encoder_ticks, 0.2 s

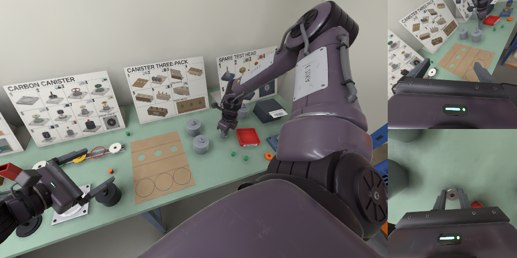R joints -54 128 0 94 -28 17 -70, 415 -484 23, 0 0 -100, 24 -97 0, 30. L joints 27 62 -35 128 -41 -1 -137, 456 49 238, 37 -81 -45, -91 -22 -34, 110. Torso joints 825. Base. Camera 116 -49 653, 51 -40 -76, -61 -79 0
1431,3500,2045,3114,1725,2246,1254,30,2355,2749,1655,3500,1578,2036,488,110,825,0,0,2048

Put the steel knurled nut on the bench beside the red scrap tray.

1408,3501,2054,3106,1735,2241,1254,0,2355,2748,1655,3499,1577,2036,487,110,825,0,0,2048
